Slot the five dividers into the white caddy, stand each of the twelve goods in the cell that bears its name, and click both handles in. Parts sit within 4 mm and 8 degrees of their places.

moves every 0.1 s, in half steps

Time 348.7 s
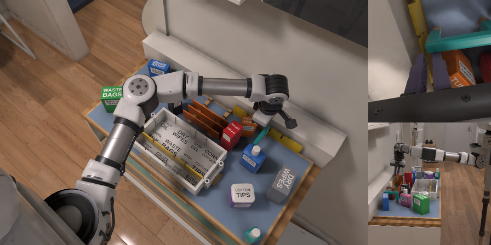C559 R568702372511599512437516424010e471645363

R501464502502500499500
R501444502
R501440502504500498500
R502462504507500495500
R502494504508500494500
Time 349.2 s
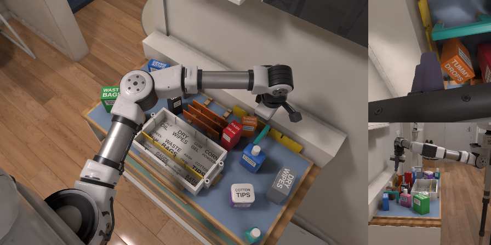C559 R568691372512598514437519425000e471640362

R502534504
R503556501503500497500
R501556502
R500540500
R500520500
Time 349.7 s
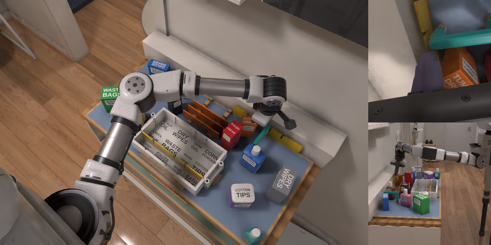C559 R569700373515597517438523425000e469644363

hold
hold
R500506500
R500512500
R503518501
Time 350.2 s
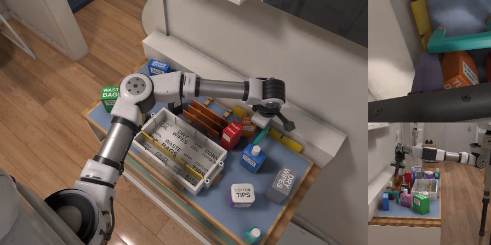C559 R569703373515597517438523425000e469645364

R503516501
R503512501
R501506502
R500502500
R497500499
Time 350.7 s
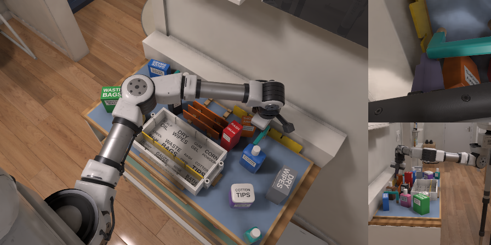C559 R569705373515597517438523425000e470646364

R497500497
R497500497
R496500495
R496500495
R498498496
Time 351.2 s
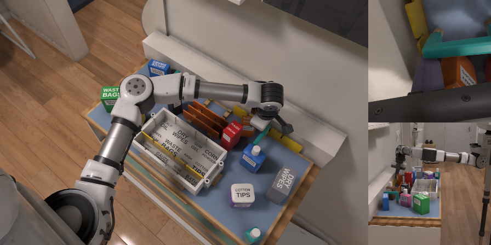C559 R568706372515597517438523425000e469646364

R500494500498500501510
R500484500493500505500
R499476498489500509500
R501480497
hold
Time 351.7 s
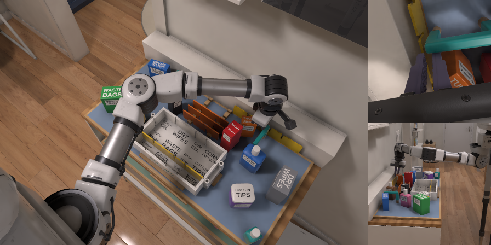C559 R568702372511599512437516424010e471645363

hold
hold
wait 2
R500480500500500500503
R500458500
R506428498
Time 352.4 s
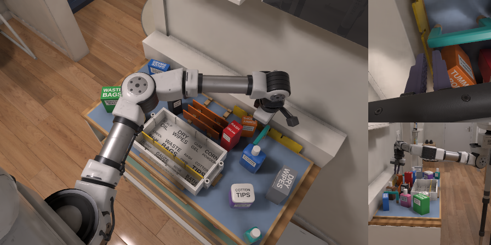C559 R568698372511599512437516424010e471643363

R512414493
R529426481502498499503
R541458470504498498496
R541508470504500498500
R534550477
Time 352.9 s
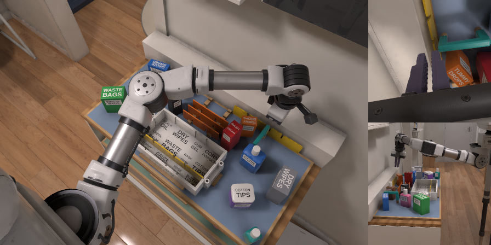C559 R575685367512598514437518424008e478637358

R518578486
R510584492
R501568497
R500546500
R500522500
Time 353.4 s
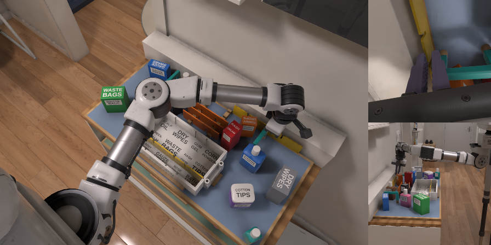C559 R578703365512598514437518424008e480645359

hold
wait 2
R500504500
R498508501
R498512501
R500512500
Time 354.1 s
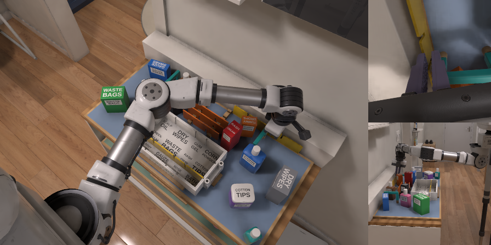C559 R578704365512598514437518424008e480646360

hold
R500504500
R500502500502500499500
hold
R500500500
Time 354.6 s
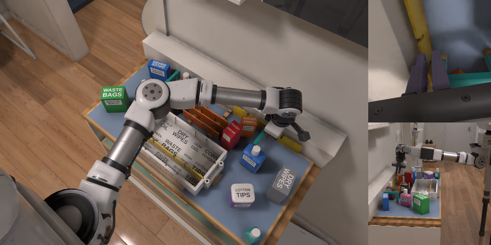C559 R578706365512598515437519425008e480646360

hold
hold
R500502500
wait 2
R499502498
hold
R497504497
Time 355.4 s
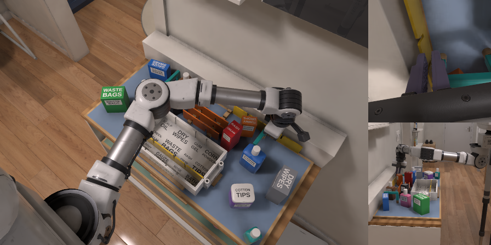C559 R577706365512598515437519425008e480646360

R496504495
R496504495
R497504497
R498504496
R499502498
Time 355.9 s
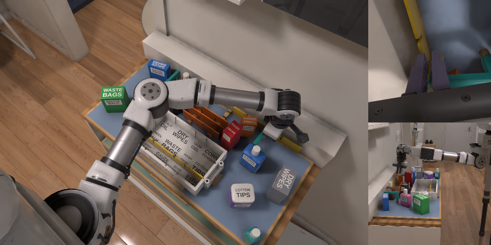C559 R577706364512598515437519424008e479646360

R500500500
R500498500
R500492500
R501488502
R505490507
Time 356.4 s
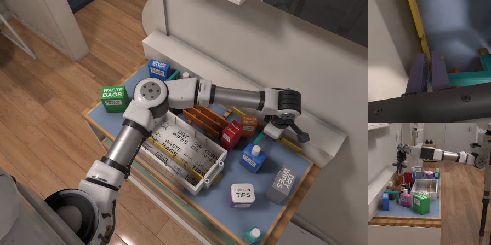C559 R577704364512598515437519425008e479645360

R509496511
R508500510
R503504503
hold
hold
